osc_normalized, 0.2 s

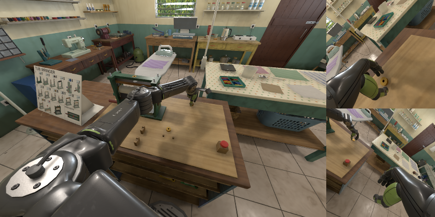R 351 -330 343, 0 0 -100, 97 26 0, 34, tips 15 22 125, 21 72 125, 4 71 125, -12 72 121, -27 74 109. L 721 166 42, 0 -1 -100, -100 0 0, 40, tips 15 -19 124, 24 -74 125, 6 -74 126, -10 -40 67, -21 -39 60. Base. Head 30 42. Camera 95 41 528, 64 38 -67, 50 -86 0

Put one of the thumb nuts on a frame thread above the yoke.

[0.000, 0.000, 0.000, 0.000, 0.000, 0.000, 0.29, 0.000, 0.000, 0.000, 0.000, 0.000, 0.000, 0.000, 0.000, 0.000, 0.000, 0.000, 0.000, 0.000, 0.000, 0.000, 0.004, -0.001, -0.065, 0.000, 0.000, 0.000, 0.17, 0.000, 0.000, 0.000, 0.000, 0.000, 0.000, 0.000, 0.000, 0.000, 0.000, 0.000, 0.000, 0.000, 0.000, 0.000, 0.000, 0.000, 0.000, 0.000, 0.000]
